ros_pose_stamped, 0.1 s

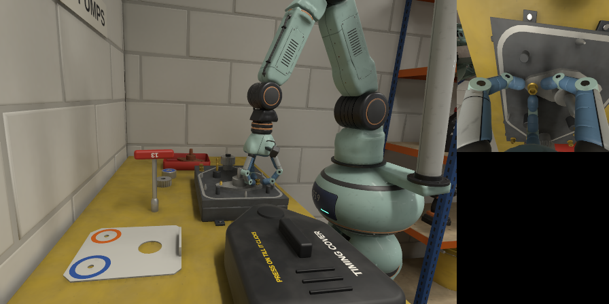R 326 60 921, 0 0 -100, 92 -39 0, 28, tips 0 -22 132, 19 11 133, -19 11 132. Base. Camera 547 748 1161, -18 -96 -21, -98 17 5
pose: {position: {x: 0.3264, y: 0.0603, z: 0.9212}, orientation: {x: 0.835, y: 0.550, z: -0.001, w: 0.002}}
gripper: {position: 0.0279}
thumb: {thumb_x: 0.0000, thumb_y: -0.0221, thumb_z: 0.1323}
index: {index_x: 0.0192, index_y: 0.0112, index_z: 0.1325}
middle: {middle_x: -0.0186, middle_y: 0.0109, middle_z: 0.1322}
base: {forward: 0.0000, left: 0.0000, turn_left: 0.000}

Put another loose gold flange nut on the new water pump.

pose: {position: {x: 0.3264, y: 0.0603, z: 0.9347}, orientation: {x: 0.840, y: 0.543, z: -0.001, w: 0.002}}
gripper: {position: 0.0283}
thumb: {thumb_x: 0.0000, thumb_y: -0.0224, thumb_z: 0.1324}
index: {index_x: 0.0196, index_y: 0.0114, index_z: 0.1320}
middle: {middle_x: -0.0194, middle_y: 0.0116, middle_z: 0.1320}
